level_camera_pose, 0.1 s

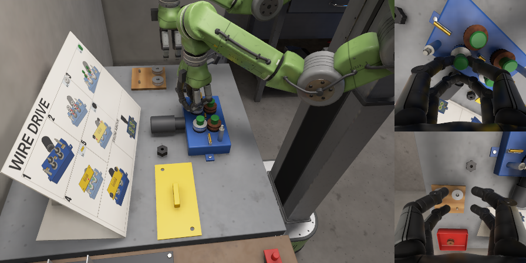R -57 495 793, 0 100 0, 19 0 -98, 38, tips 18 -27 147, 18 27 147, -18 27 146, -18 -27 147. L 18 557 615, 0 100 0, 67 0 -75, 13, tips 19 15 145, 18 -14 144, -18 -5 144, -18 5 144. Base. Camera 635, 4 74 67, 100 -6 0
R486624448500600500519500402038t500500500i500500500m500500500r500500500 L504639404500600500567500425013t500500500i500500500m500500500r500500500 B500500500

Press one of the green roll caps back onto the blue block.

Rr500501499 L504640404500600500567500425000t499473486i502540473m500536472r500464472
